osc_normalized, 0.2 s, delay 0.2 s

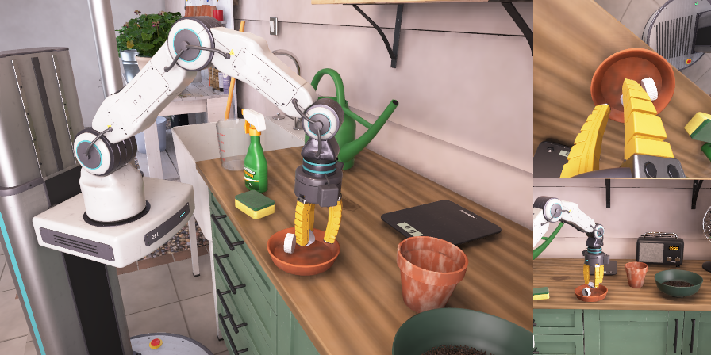R 539 31 53, -3 0 -100, -100 -7 3, 41. Camera 716 -632 478, -36 85 -40, 92 38 -1

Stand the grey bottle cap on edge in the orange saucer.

[0.001, 0.002, -0.070, 0.000, 0.000, 0.000, 0.26]
